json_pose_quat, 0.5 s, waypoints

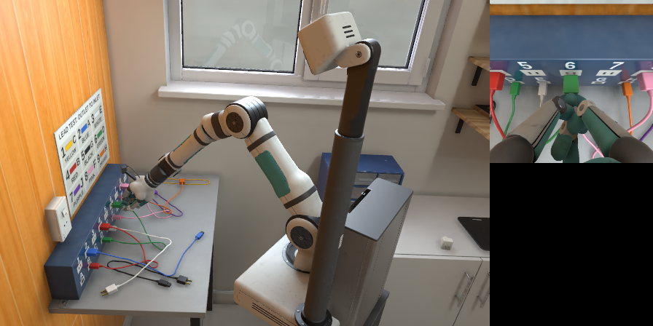R 755 119 93, 56 44 -71, -9 -81 -57, 11, tips 0 24 107, -22 9 81, 5 5 139, 4 -7 128, -7 -4 139. Base. Camera -286 824 944, 51 -71 -48, -80 -60 5
{"arm": {"position": [0.755, 0.119, 0.093], "rotation": [0.276, -0.914, 0.131, -0.265], "gripper": 0.011, "thumb": [0.000, 0.024, 0.107], "index": [-0.022, 0.009, 0.081], "middle": [0.005, 0.005, 0.139], "ring": [0.004, -0.007, 0.128], "little": [-0.007, -0.004, 0.139]}, "base": [0.000, 0.000, 0.000]}

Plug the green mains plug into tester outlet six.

{"arm": {"position": [0.774, 0.134, 0.098], "gripper": 0.020, "thumb": [0.000, 0.028, 0.099], "index": [-0.020, 0.007, 0.094], "middle": [-0.009, -0.008, 0.123], "ring": [0.009, -0.011, 0.121], "little": [0.009, 0.003, 0.122]}}
